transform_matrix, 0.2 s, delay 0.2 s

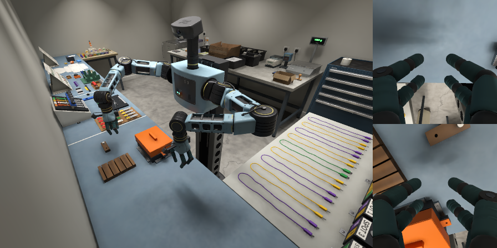R 515 -201 151, 0 0 -100, -39 -92 0, 36, tips 18 -26 131, 19 26 131, -19 26 131, -19 -26 131. L 355 279 168, 0 0 -100, 0 -100 0, 30, tips 19 23 132, 19 -23 131, -19 -23 131, -19 23 132. Base. Camera 667 739 768, -49 -65 -57, -79 62 -3
right matrix: 0.921 -0.390 -0.004 0.515 -0.390 -0.921 0.004 -0.201 -0.005 -0.002 -1.000 0.151; gripper: 0.036; thumb: 0.018 -0.026 0.131; index: 0.019 0.026 0.131; middle: -0.019 0.026 0.131; ring: -0.019 -0.026 0.131
left matrix: 1.000 0.005 0.000 0.355 0.005 -1.000 -0.002 0.279 0.000 0.002 -1.000 0.168; gripper: 0.030; thumb: 0.019 0.023 0.132; index: 0.019 -0.023 0.131; middle: -0.019 -0.023 0.131; ring: -0.019 0.023 0.132
base: 0.000 0.000 0.000

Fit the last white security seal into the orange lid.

right matrix: 0.998 -0.069 0.002 0.566 -0.069 -0.998 0.003 -0.287 0.002 -0.003 -1.000 0.112; thumb: 0.018 -0.027 0.131; index: 0.019 0.027 0.131
left matrix: 1.000 0.005 0.000 0.355 0.005 -1.000 -0.001 0.278 0.000 0.001 -1.000 0.168; index: 0.019 -0.024 0.131; middle: -0.019 -0.024 0.131
